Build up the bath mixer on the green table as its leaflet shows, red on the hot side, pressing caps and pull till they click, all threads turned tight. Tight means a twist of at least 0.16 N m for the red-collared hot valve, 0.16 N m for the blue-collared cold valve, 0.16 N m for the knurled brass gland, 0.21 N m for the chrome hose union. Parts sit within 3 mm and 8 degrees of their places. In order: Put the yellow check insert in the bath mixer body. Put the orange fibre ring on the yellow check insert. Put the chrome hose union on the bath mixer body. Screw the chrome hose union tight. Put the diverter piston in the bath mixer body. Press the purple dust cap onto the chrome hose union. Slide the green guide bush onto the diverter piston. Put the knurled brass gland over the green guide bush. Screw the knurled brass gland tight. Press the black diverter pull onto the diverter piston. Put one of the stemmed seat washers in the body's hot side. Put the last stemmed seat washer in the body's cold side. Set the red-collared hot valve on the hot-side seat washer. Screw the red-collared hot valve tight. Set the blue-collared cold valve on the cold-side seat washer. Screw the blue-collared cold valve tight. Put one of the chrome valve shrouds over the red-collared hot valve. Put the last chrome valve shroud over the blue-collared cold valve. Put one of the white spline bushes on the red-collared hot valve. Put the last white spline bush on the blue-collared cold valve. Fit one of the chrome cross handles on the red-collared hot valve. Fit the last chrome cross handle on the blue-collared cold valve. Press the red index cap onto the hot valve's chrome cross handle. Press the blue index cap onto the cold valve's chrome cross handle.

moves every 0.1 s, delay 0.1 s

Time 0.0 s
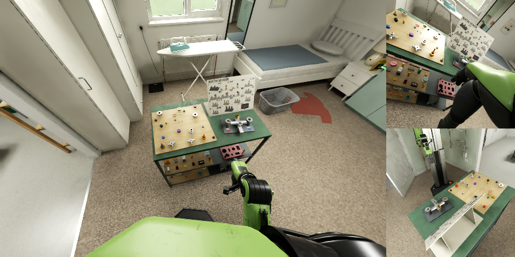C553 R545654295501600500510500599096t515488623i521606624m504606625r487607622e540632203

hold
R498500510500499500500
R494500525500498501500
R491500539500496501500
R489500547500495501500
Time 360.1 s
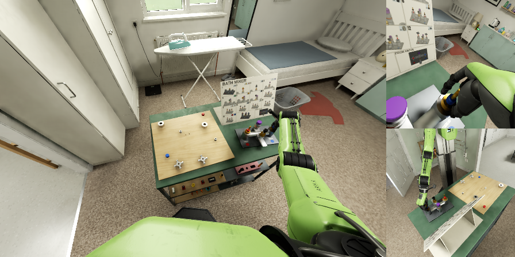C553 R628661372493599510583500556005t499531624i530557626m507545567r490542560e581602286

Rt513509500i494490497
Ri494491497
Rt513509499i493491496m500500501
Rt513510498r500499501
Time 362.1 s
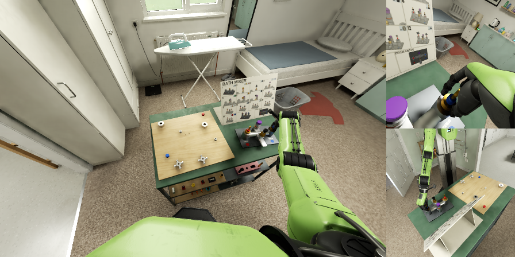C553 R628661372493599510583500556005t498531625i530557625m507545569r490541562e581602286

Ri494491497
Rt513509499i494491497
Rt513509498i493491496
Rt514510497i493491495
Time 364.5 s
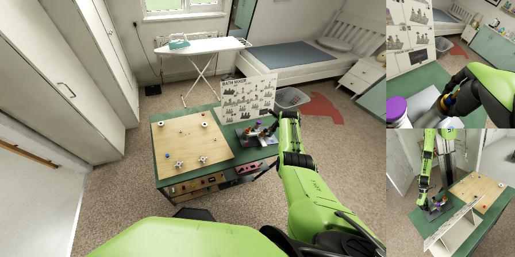C553 R628661372493599510583500556008t502529625i527559626m507545569r490541562e581602286

Rt514512496i493490495
Rt514513496
Rt512514496i495488496
Rt510515496
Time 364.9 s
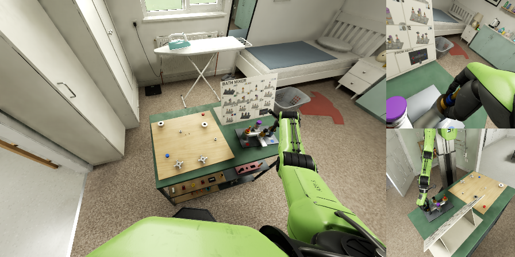C553 R628662372493599510583500556014t510525625i519563626m507545569r490541562e581602286

Rt504499499i497503500
Rt501496499i499505500
Rt499496500i501505500
Rt494498500i506502500
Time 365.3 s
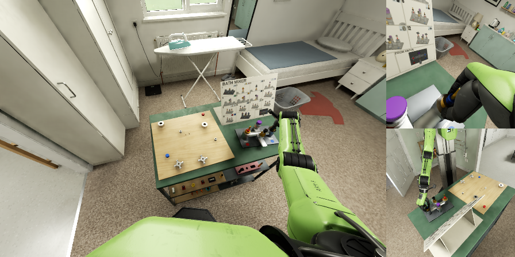C553 R628661372493599510583500556018t515522624i515567626m507545569r490541562e582602286

Rt487502500i512498500
Rt484507500i515494500
Rt488509500i512492500
Rt497510500i504491499
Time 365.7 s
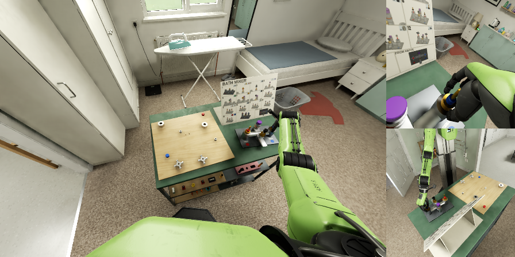C553 R628661372493599510583500556015t500524624i529565626m507545569r490541562e581602286

Rt506512500i496488498
Rt511514499i492486496
Rt512509500i493490497
Rt512508499
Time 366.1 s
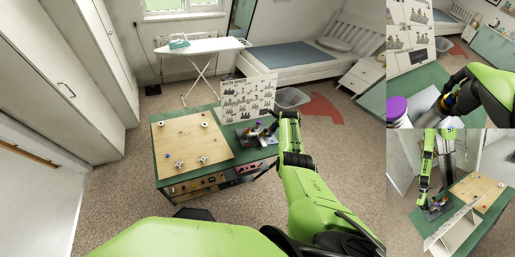C553 R628661372493599510583500556004t500532625i530556626m507545569r490541562e581602286

Rt512508499i493491496
Rt513509498i493491496
Rt514510497i493491495
Ri493490496
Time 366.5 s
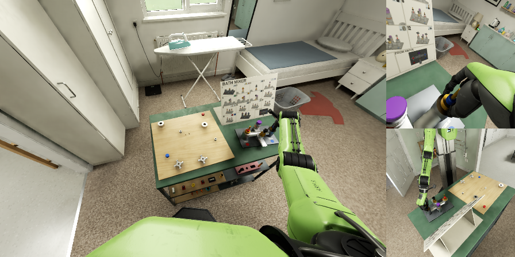C553 R628661372493599510583500556009t503528625i526560626m507545569r490541562e581602286

Rt513513496
Rt512514496i495488496
hold
Rt504500500i496502500
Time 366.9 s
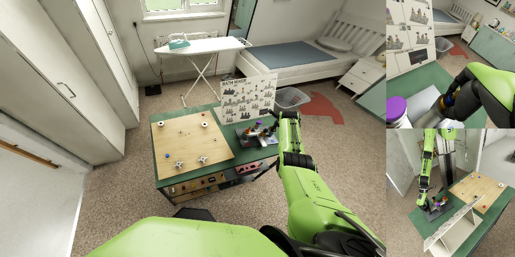C553 R628661372493599511583500556014t512525625i518563626m507545569r490541562e581602286

Rt502497500i498505500
Rt501496500i499506500
Rt497498500i503504500
Rt490501500i509500500
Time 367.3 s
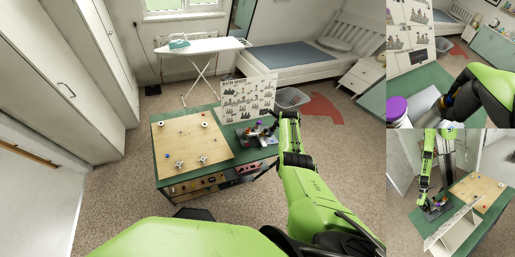C553 R628661372493599510583500556021t514521625i516568626m507545569r490541562e582602286

Rt485505500i515495500
Rt485508500i514492500
Rt492509499i507491499
Rt502512499i498489498
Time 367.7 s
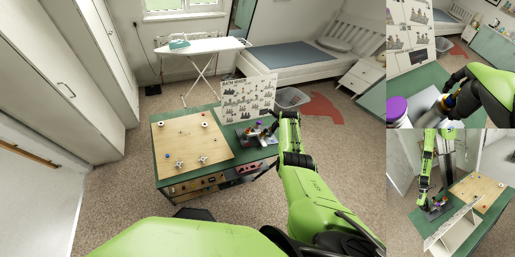C553 R628661372493599510583500556013t498526625i532563626m507545569r490541562e581602286

Rt510514499i493486497
R500500500t511513498i492487496
Rt513508500i494490497
Rt513508499i493491496
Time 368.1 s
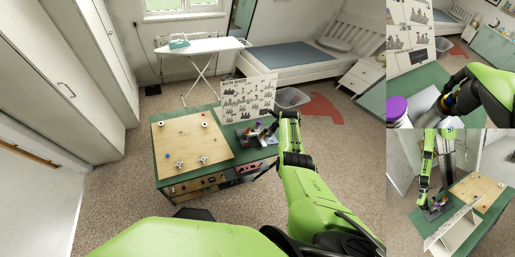C553 R628661372493599510583500556004t499532624i529557626m507545569r490541562e581602286

Rt514508499i493491496
Rt514510498i493491496
Rt514511497i493490495
Rt514513496i494489495
